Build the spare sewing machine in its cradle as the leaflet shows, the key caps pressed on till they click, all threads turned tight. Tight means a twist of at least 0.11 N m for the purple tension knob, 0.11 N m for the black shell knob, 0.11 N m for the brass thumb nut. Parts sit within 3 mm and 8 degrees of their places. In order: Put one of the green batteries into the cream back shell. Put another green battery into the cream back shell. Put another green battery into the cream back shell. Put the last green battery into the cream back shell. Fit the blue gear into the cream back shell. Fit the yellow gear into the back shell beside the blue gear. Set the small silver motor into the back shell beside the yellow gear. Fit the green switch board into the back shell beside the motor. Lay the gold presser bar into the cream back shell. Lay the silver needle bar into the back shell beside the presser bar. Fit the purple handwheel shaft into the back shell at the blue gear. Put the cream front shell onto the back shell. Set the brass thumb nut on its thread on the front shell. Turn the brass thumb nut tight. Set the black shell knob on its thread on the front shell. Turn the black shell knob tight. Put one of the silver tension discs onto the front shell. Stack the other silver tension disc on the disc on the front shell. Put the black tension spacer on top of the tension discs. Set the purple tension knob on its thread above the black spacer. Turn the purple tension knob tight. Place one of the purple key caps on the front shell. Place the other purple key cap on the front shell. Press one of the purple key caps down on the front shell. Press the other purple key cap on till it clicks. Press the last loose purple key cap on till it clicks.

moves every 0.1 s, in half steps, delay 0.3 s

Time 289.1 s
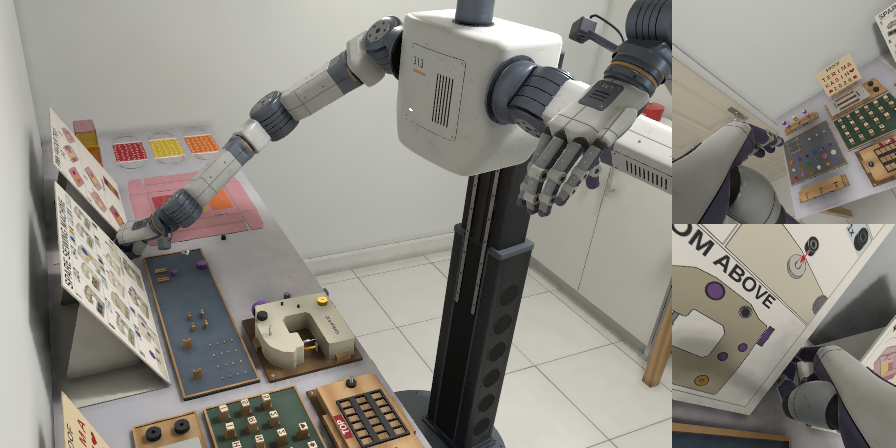C528 R375711587477595520403477496000t533578594i528610622m505540564r490538559l478537554e461628628 L567578430500600500585500553096t515512623i521394624m504394625r487393622l472396602e643588452

Ri501499500
hold
R505502504498498496500i501498500
R513502507495498494500i500496501
R520502512490498494500
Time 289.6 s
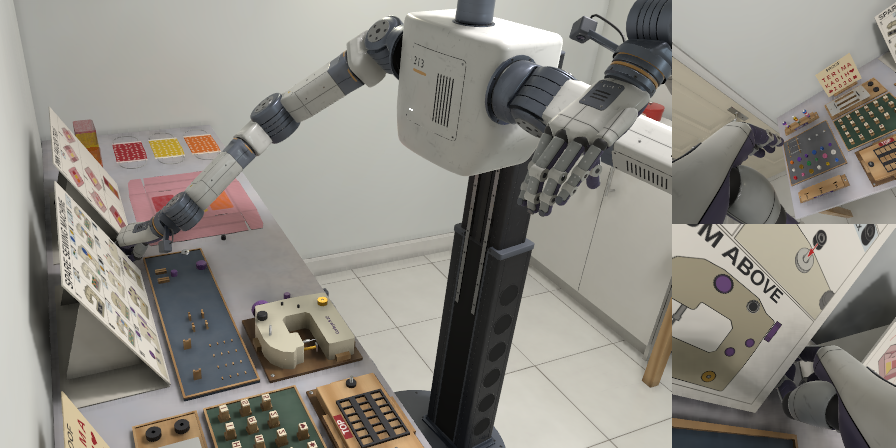C528 R375712586476595520403477496000t533578594i529613620m505540564r490538559l478537554e462628628 L567578430500600500585500553096t515512623i521394624m504394625r487393622l472396602e643589452

R524502512488498495500
R526502516488496495500
R524502517490496494500i500495502
R523502518490496494500e504484538
R523502518491494496500
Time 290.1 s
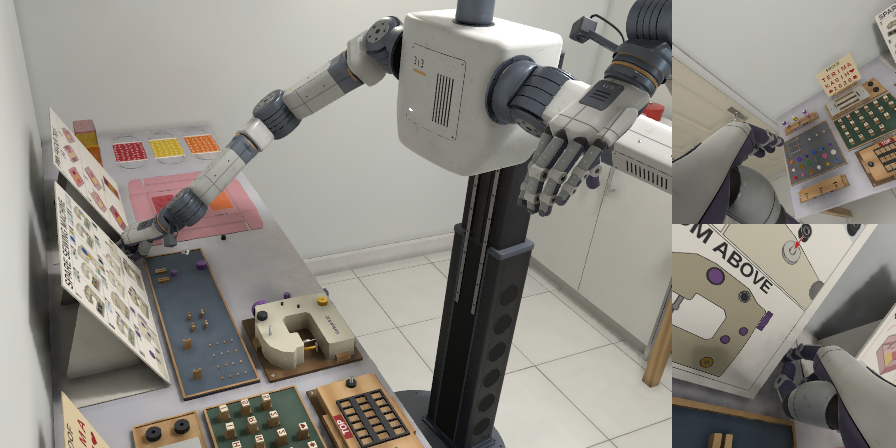C528 R379712588479597513402480495000t533578594i529612620m505540564r490538559l478537554e463627636 L567578430500600500585500553096t515512623i521394624m504394625r487393622l472396602e643589452

R522504516491494496500i500494502
R521504514494494496500i499494503
R517504511494496496500
hold
hold
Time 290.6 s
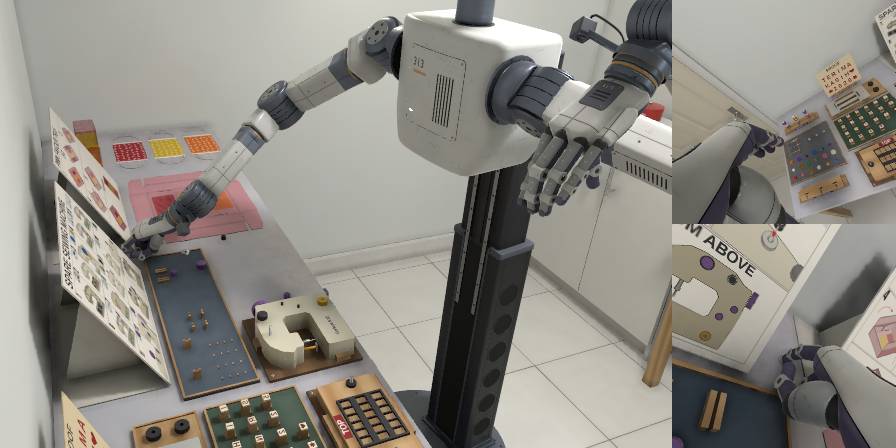C528 R385712592481598504402482492000t533578594i530611620m505540564r490538559l478537554e465624645 L567578430500600500585500553096t515512623i521394624m504394625r487393622l472396602e643589452

hold
hold
R508506512501496497500i500496501
R515506521499492498500
R522506529498490496500
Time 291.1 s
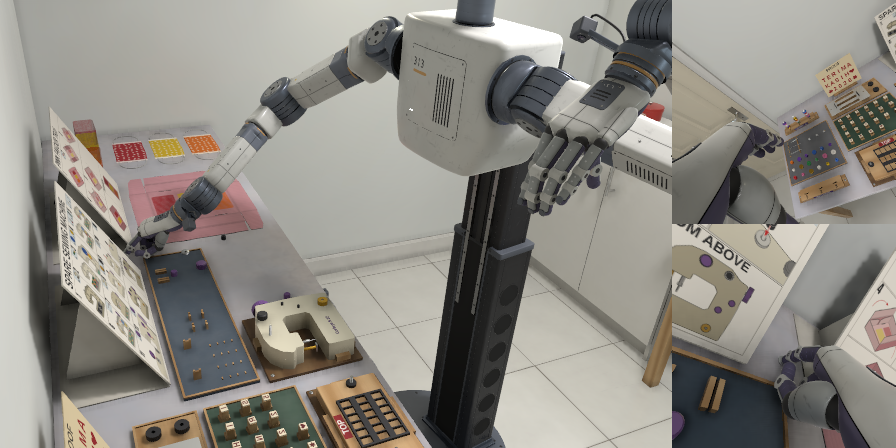C528 R386711593482598502402482491000t533578594i529610622m505540564r490538559l478537554e466624647 L567578430500600500585500553096t515512623i521394624m504394625r487393622l472396602e643589452

R522504529496488497500i499495501
R522504529496488497500
R524504528496488497500i498495502
R524506528499488498500i498495502
R524504526499490498500i499495502
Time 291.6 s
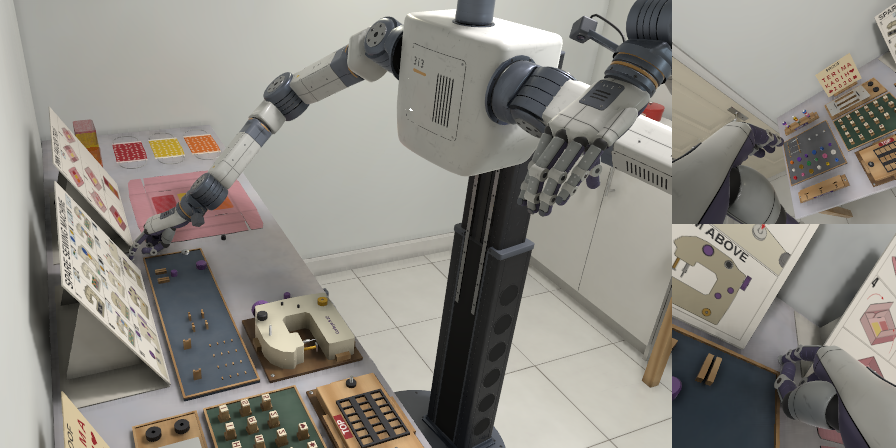C528 R390712598482598498403482484000t533578594i529609621m505540564r490538559l478537554e468621654 L567578430500600500585500553096t515512623i521394624m504394625r487393622l472396602e643589452

R525504523499490498500i499496502
R525506523500492500500
R525506523502492499500i499496501
R526506520502492499500
R523506518500492500500
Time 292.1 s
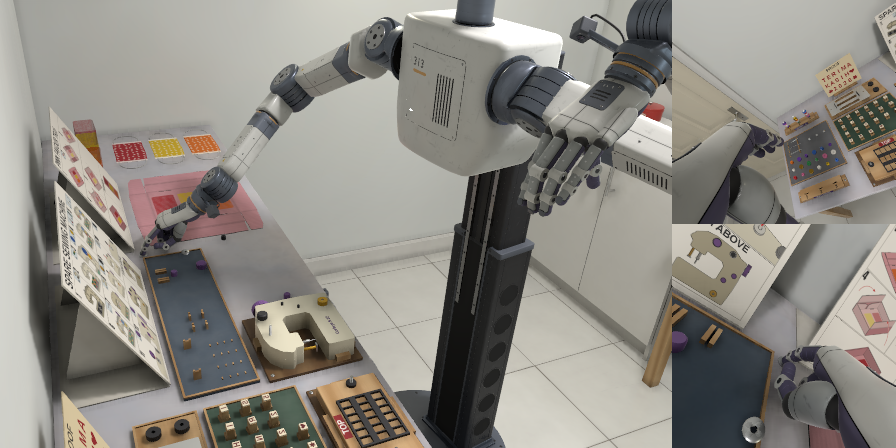C528 R396712604482598495405481476000t533578594i528610622m505540564r490538559l478537554e472618661 L567578430500600500585500553096t515512623i521394624m504394625r487393622l472396602e643589452

R519504515500494500500i500496501
hold
R505504504501498497500
Ri500496502
hold
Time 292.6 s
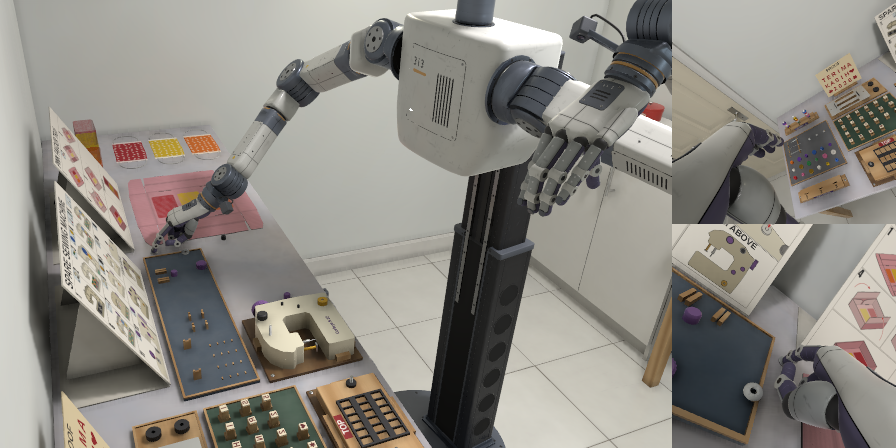C528 R401712608481598494407480470000t533578594i528609621m505540564r490538559l478537554e475616666 L567578430500600500585500553096t515512623i521394624m504394625r487393622l472396602e643589452

hold
R500488500i500497501
R504472500
R523468497i501499500e497464520
R546476494499502498500i501503499
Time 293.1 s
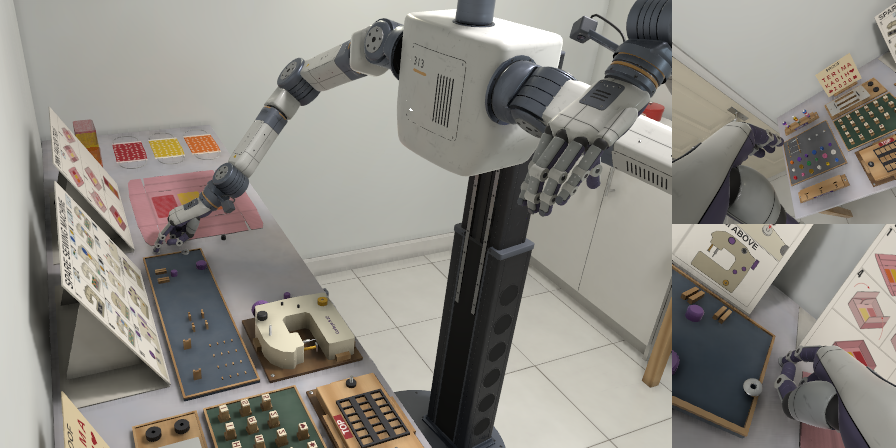C528 R401712609481598494407480470000t533578594i528609622m505540564r490538559l478537554e475615666 L567578430500600500585500553096t515512623i521394624m504394625r487393622l472396602e643589452

R564486494
R569492494501502497500i500503499
R564498494
R553504493501502497500
R536512495
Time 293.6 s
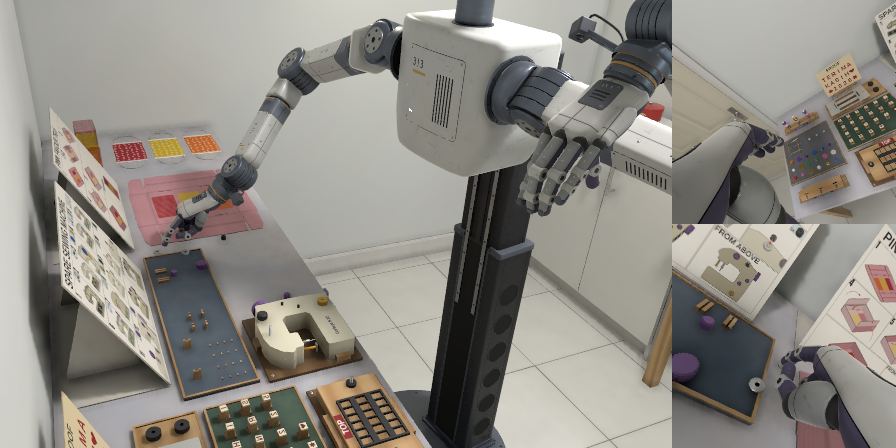C528 R411706608482598494406482471000t533578594i529609622m505540564r490538559l478537554e476609671 L567578430500600500585500553096t515512623i521394624m504394625r487393622l472396602e643589452

R517516498
R504520500
R500520500
R500514500
hold
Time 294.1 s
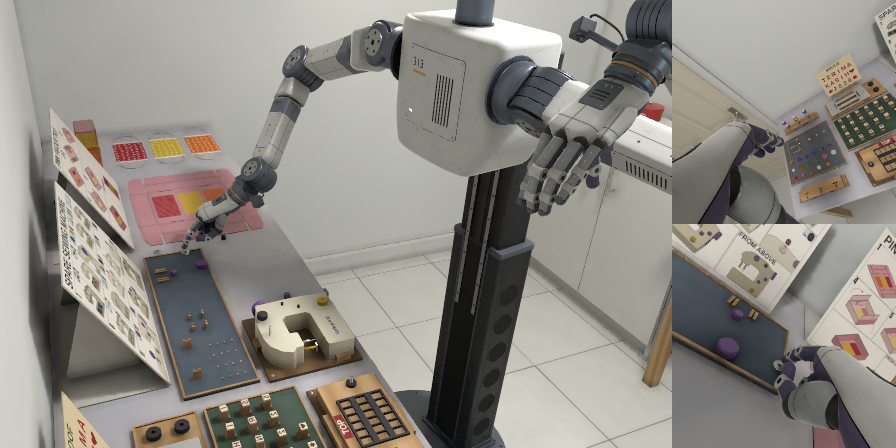C528 R420708607484599495406483472000t533578594i529610621m505541564r490538559l478537554e478610672 L567578430500600500585500553096t515512623i521394624m504394625r487393622l472396602e643589452

hold
hold
R498504492i499498501
R496504484
R493506481
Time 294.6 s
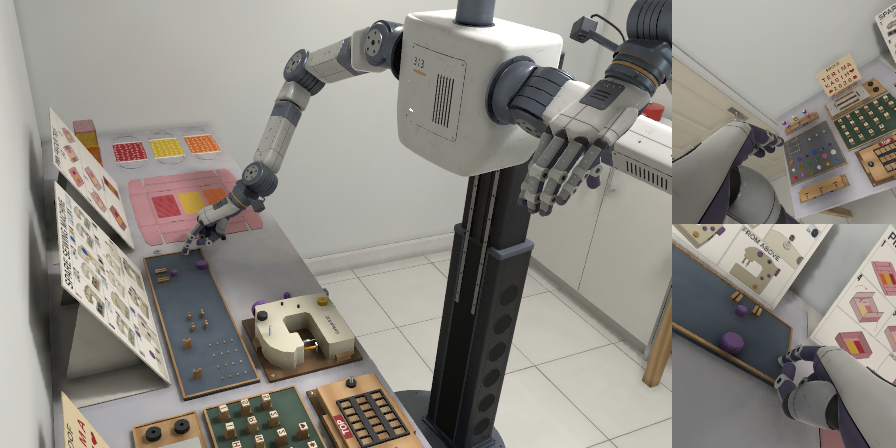C528 R420710607483598495406482472000t533578594i529611621m505540564r490538559l478537554e478611672 L567578430500600500585500553096t515512623i521394624m504394625r487393622l472396602e643589452

R490506480
R487504484i500498501
R486502485i500498501
R486500485
R488500486i500499500
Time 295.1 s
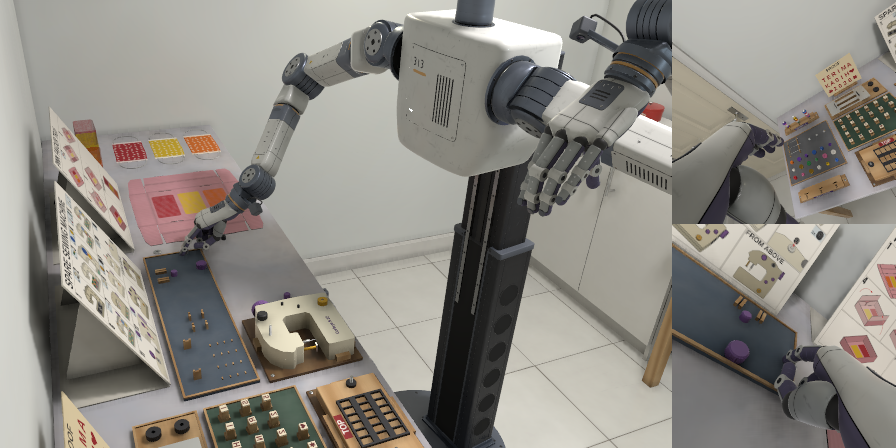C528 R419710603483599495406483472000t533578594i528610622m505541564r490538559l478537554e478614669 L567578430500600500585500553096t515512623i521394624m504394625r487393622l472396602e643589452

R491500491
hold
hold
Ri501501499
hold
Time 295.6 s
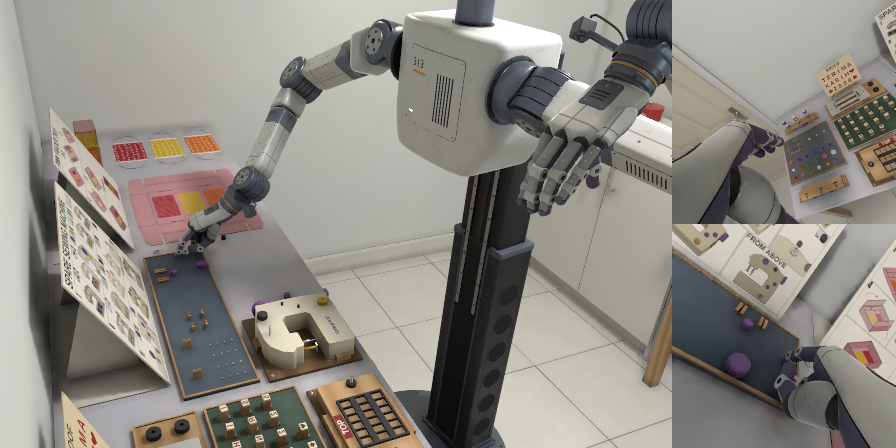C528 R416710600484599495406483472000t533578594i528608622m505541564r490538559l478537554e476615668 L566578430500600500585500553096t515512623i521394624m504394625r487393622l472396602e643589452

R498490501
R496472500i500501500
R479458502507496496500
R454458503521486489500
R443466502528482484500
R445472502526482485500
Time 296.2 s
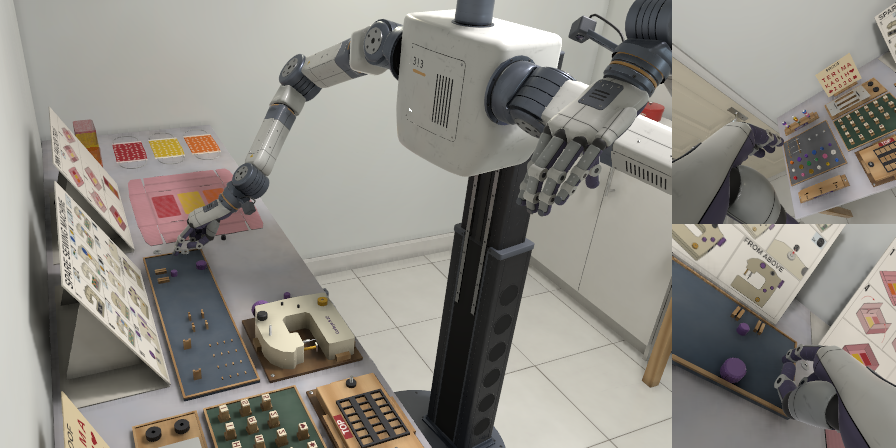C528 R415706600484599497406484471000t533578594i529610621m505540564r490538559l478537554e475612669 L567578430500600500585500553096t515512623i521394624m504394625r487393622l472396602e643589452

R461482502519488488500
Re483486489
hold
hold
hold
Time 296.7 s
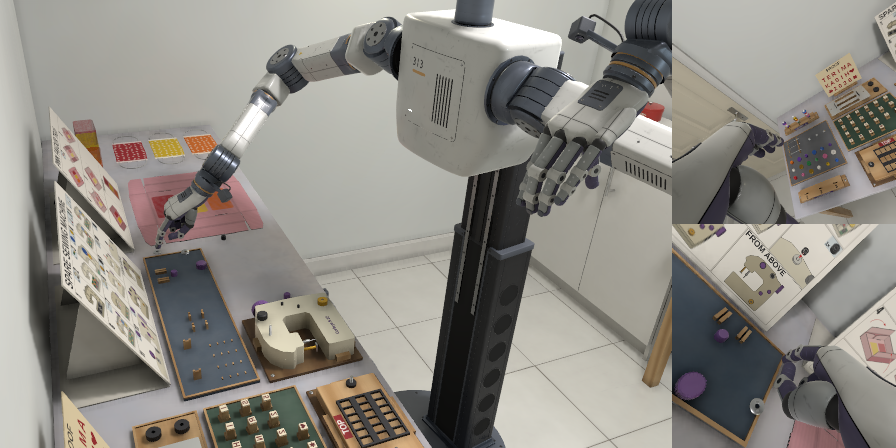C528 R404700601494599513409500459000t533578594i529610621m505541564r490538559l478537554e468607664 L566578430500600500585500553096t515512623i521394624m504394625r487393622l472396602e643589452

hold
Rt500494508i498499501m500500501
Rt497474523i493498502m500500503r500500501
Rt491438531i492495503m501502507r500501503l500500501
Rt486430522i490496502m501501507r500500503l501500502
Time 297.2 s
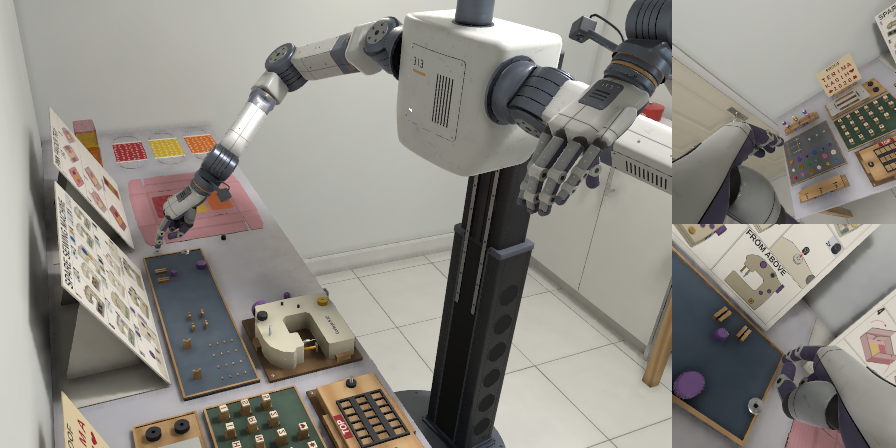C528 R404700601494599513409500459000t533577596i529610621m505541564r490538559l478537554e467606664 L566578430500600500585500553096t515512623i521394624m504394625r487393622l472396602e643589452

Rt487443507m501501505r500502505l501501504
Rt490467497i495499500m500502504
Rt495483497
Rt498491498r500500502
Rt499495499r500500501l500501501
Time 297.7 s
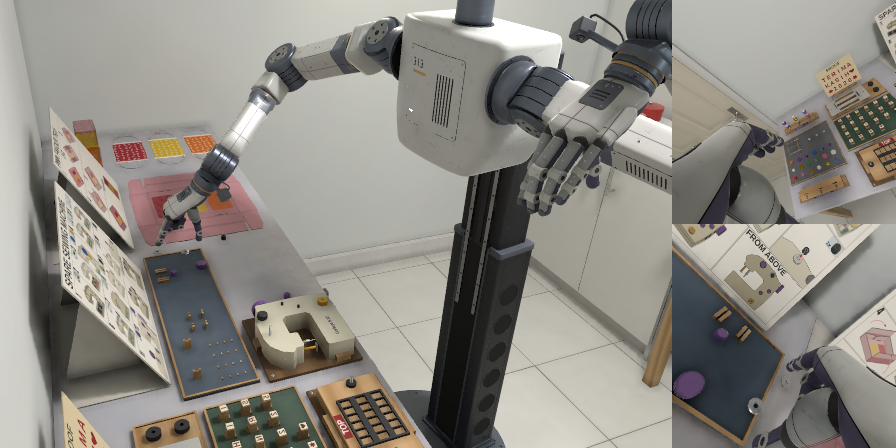C528 R405700601494599513409500459061t518498625i516606624m507542572r491540564l479538558e467606664 L566578430500600500585500553096t515512623i521394624m504394625r487393622l472396602e643589452

Rt500508501i500495502
Rt500511501i500489502
Rt500513500i500489501
Rt500510495i500488496
Rt500510489i500490491
Rt500512484i500487483
